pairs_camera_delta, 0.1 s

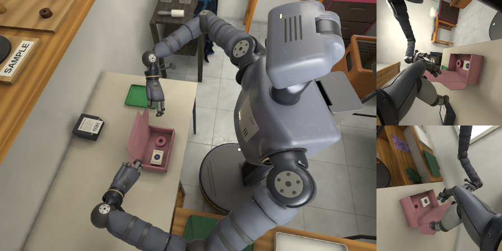R -149 -81 951, -22 67 71, 40 72 -57, 64, tips 14 7 124, 24 86 126, 6 86 126, -10 40 66, -22 39 60. L -237 186 816, -32 -11 94, -68 72 -14, 63, tips 15 -8 124, 24 -86 126, 6 -86 125, -10 -40 66, -22 -39 60. Base. Camera 1031, -4 -43 -90

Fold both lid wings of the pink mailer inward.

R: position x=-29 y=-25 z=+15 rotation rx=-4.0 ry=-13.9 rz=-5.0 grip=+1 thumb thumb_x=+0 thumb_y=-1 thumb_z=+0 index index_x=+0 index_y=+0 index_z=+0 middle middle_x=+0 middle_y=+0 middle_z=+0 ring ring_x=+0 ring_y=+0 ring_z=+0 little little_x=+0 little_y=+0 little_z=+0 | L: position x=-6 y=+3 z=+6 rotation rx=+1.3 ry=+1.0 rz=+12.7 grip=+1 thumb thumb_x=+0 thumb_y=+0 thumb_z=+0 index index_x=+0 index_y=+0 index_z=+0 middle middle_x=+0 middle_y=+0 middle_z=+0 ring ring_x=+0 ring_y=+0 ring_z=+0 little little_x=+1 little_y=+1 little_z=+0
